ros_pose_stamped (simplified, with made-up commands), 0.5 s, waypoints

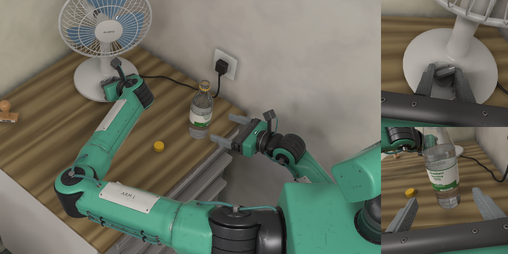R 567 212 973, 56 79 -25, 82 -58 -1, 91. L 764 554 940, 73 45 -51, 53 -85 0, 31. Camera -458 428 2150, 65 -8 -75, -2 -100 8
right_pose: {position: {x: 0.5667, y: 0.2119, z: 0.9728}, orientation: {x: -0.703, y: -0.360, z: -0.544, w: 0.285}}
right_gripper: {position: 0.0913}
left_pose: {position: {x: 0.7637, y: 0.5545, z: 0.9405}, orientation: {x: -0.836, y: -0.240, z: -0.474, w: 0.134}}
left_gripper: {position: 0.0313}

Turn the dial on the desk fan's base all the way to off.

right_pose: {position: {x: 0.5670, y: 0.2109, z: 0.9728}, orientation: {x: -0.702, y: -0.362, z: -0.545, w: 0.282}}
left_pose: {position: {x: 0.7658, y: 0.5523, z: 0.9425}, orientation: {x: -0.781, y: -0.386, z: -0.444, w: 0.209}}
left_gripper: {position: 0.0272}
